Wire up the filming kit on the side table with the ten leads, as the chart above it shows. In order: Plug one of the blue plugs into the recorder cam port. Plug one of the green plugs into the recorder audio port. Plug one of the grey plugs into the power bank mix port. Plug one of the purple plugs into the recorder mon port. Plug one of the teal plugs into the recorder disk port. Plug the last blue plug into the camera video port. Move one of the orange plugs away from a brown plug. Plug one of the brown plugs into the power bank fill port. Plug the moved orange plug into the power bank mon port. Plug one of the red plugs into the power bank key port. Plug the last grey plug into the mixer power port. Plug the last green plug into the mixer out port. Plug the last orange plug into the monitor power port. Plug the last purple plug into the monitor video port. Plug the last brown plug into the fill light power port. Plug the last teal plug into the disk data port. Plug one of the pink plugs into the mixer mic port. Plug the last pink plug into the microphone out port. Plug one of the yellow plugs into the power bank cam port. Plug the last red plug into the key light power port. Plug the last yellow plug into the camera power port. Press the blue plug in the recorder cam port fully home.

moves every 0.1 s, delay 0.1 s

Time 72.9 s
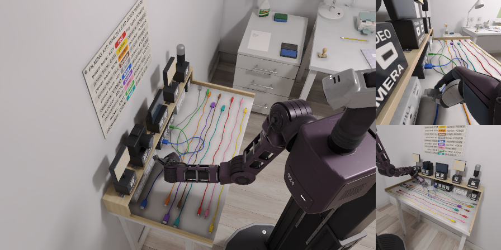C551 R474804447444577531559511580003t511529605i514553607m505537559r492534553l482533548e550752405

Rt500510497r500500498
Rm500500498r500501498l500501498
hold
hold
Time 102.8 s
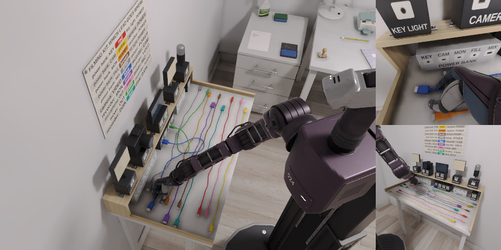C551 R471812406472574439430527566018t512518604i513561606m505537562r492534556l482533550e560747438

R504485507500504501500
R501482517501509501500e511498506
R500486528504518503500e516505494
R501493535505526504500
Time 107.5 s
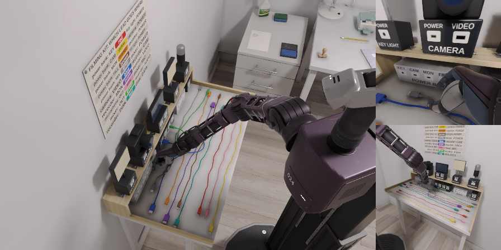C551 R471805436474577442408499539019t513518604i513561605m505537562r492534556l482533550e554729459

Rt500504500i500495500
hold
Rt500503500i500496499
Rt500510498i501489497m500500498r500500498l500500499
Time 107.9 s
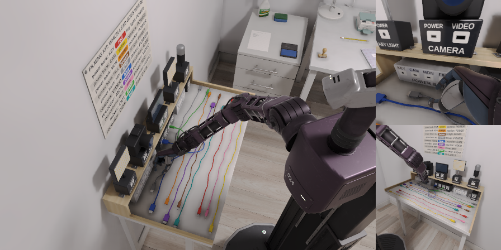C551 R471805436474577442408499539012t513521604i513556605m505537562r492534556l482533550e554729459

Rt500503499i500496499m500500501r500500499l500499500
Rt499498501i499503501m500500501r500500501
Rr500500501l500500501
Rt500497501
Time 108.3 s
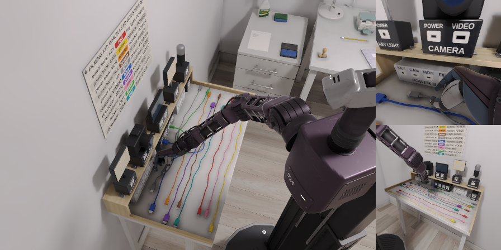C551 R471805436474577442408499539010t512523605i513555605m505536562r492534556l482532550e554729459

hold
R499500498
R496501492500498500500
R493503483500495500500
R488506473500492501500
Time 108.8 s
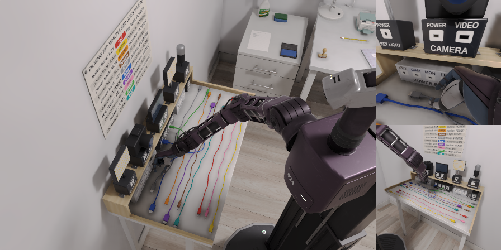C551 R469806433476577441407499536011t513522605i513556605m505537562r492534556l482533550e551730458

R485509467500489501500
R488512475500491500500
R494514487500495500500
R499514496500498500500
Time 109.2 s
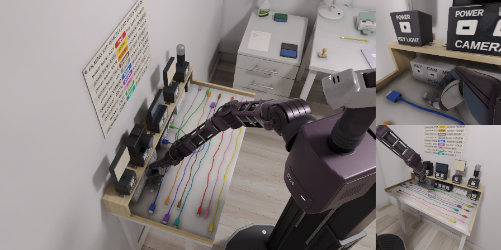C551 R465810424482577438403498526011t513522605i513556605m505537562r492534556l482533550e544732452

R501512499
hold
R501502499
Rt498500500
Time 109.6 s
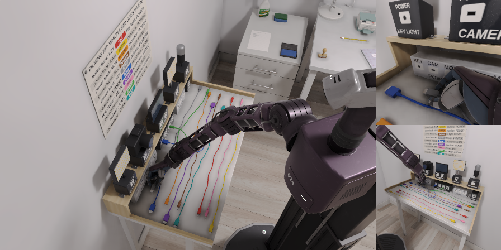C551 R465813423483576438403498525011t514523605i513556605m505537563r492534556l482533550e541734447

Ri500501500
hold
Rt498505500i500495500
hold
Rt498505500i500494500
Rt498506500i500494500
Rt498502500
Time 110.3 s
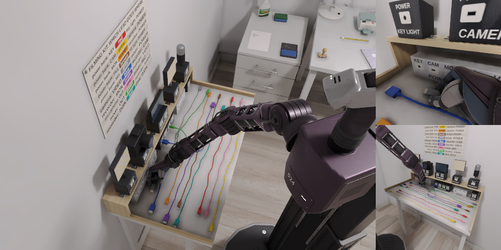C551 R465813423483576438403498525007t514525605i513552606m505537562r492534556l482533550e541734447

Rt499510497i502490497m500500499r500500499l500500499
Rt500519493i503482492m500500497r500500497l500500498
Rt501525489i505476488l501500498
Rt501525489i505478489m500500497l501500498
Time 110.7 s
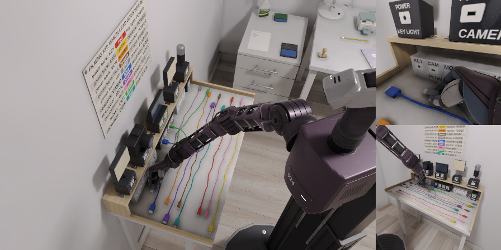C551 R465813423483576438403498525004t515527605i513550606m505537561r492534554l482533549e541735447

Rt501525489i505477489m500500497r500500498l501500498
Rr500500498
Rm500500497r500500498l500500498
hold
Rm500500498r500500498l500500498
Rm500500498r500500498
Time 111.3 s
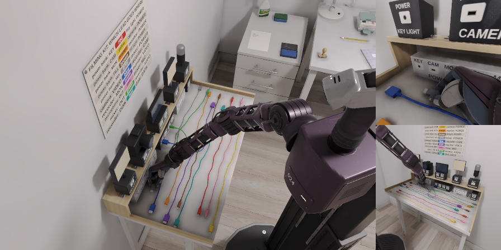C551 R465814423482576438403498525003t515527605i513549605m505537555r492533549l482533545e541735447

hold
Rm500500498r500501498l500501499
Rl501499501
Ri504482493
hold
Rt500524490i500481492
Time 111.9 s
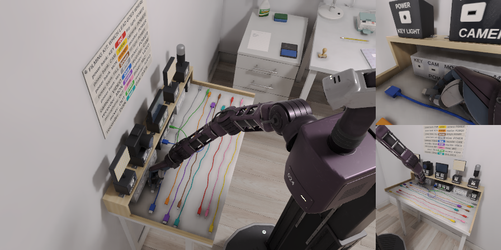C551 R465814423483576438403498525001t514529604i526549606m505537553r492534548l483532545e541735447

Rt502521491i491481491
Rt504515495
hold
hold
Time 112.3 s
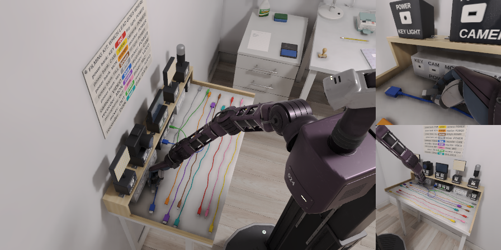C551 R465814423483576438403498525003t514529604i516552606m505537553r492534548l483532545e541734447

hold
hold
hold
R501496499
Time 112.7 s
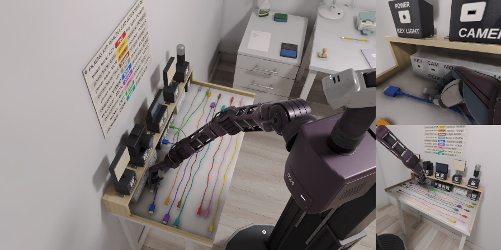C551 R465814423483576438403498525003t516528605i515551606m505537553r492534548l483532545e541735447

R502491499500501500500
R504485503500507500500
R508482507500514500500l500500501
R512483509500522500500i501480492
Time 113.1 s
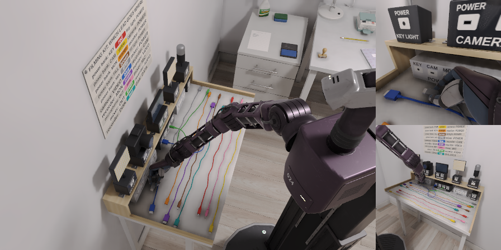C551 R466809425477577440406498534004t515527605i515550606m505537553r492534548l483532545e548733453

R514487512500529500500e550522494
R515491514500533500500i499481492e551529478
R514493514500534501500t505516494e544531466
R514494513500535501500t509514495i493485493e536530456
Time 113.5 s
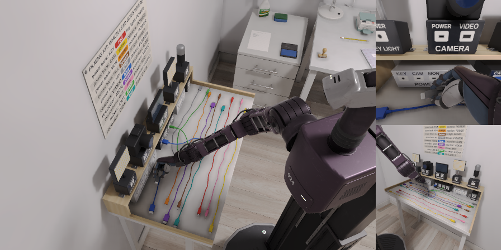C551 R471804431454576455428499570002t510528604i522548606m505537553r492534548l482532546e567743447

R513495512501535500500e525527450
R512495510501535500500e515523447
R512496509500535500500e506518453
R512496509500535500500e496510469
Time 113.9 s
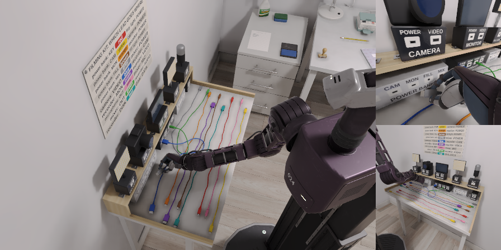C551 R476802437439577482469498595004t514526605i522548606m505537553r492534548l482532546e575752428

R511495510500535501500e488505483
R509494512501534501500e483503487
R508496513501531500500e480504482
R500502513500524500500e476502483
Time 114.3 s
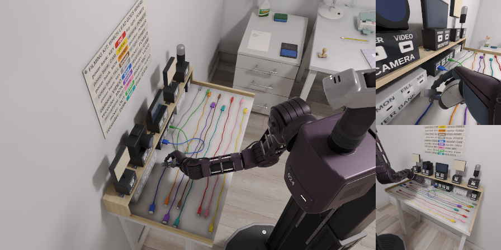C551 R480800444437577512516498599004t514526605i522548606m505537553r492534548l482532546e570754421

R493509512500516500500
R490510508500508500500
R492507504
R496503500
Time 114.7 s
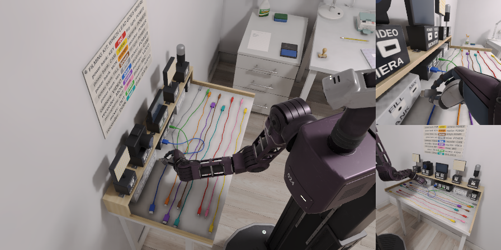C551 R477804448439577521531498595004t514526605i522548606m505537553r492534548l482532546e562754418

hold
hold
R500500499
hold
hold
